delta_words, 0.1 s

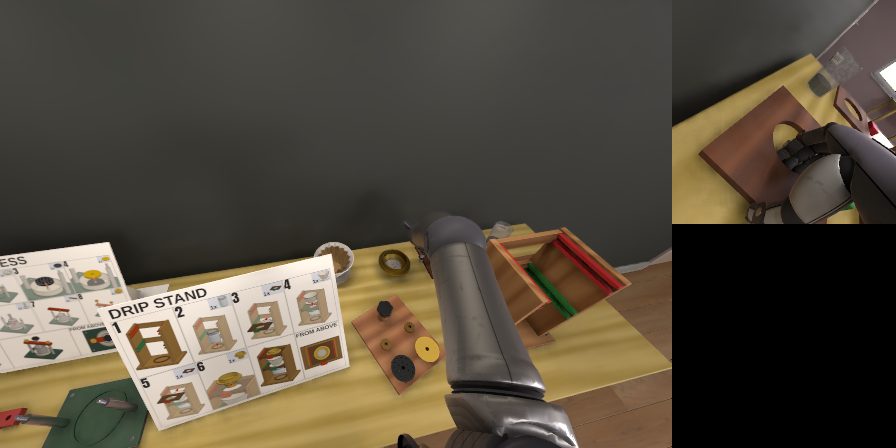R 331 684 498, -2 99 10, 98 0 20, 47, tips 13 6 104, 17 67 105, 3 66 105, -11 70 102. Base. Head -11 46. Camera 697, 0 72 70, 100 0 0

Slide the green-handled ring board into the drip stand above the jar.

R right 0 tipaway 0 close 13t501516499i500492499m500496499r500498500 B500500500
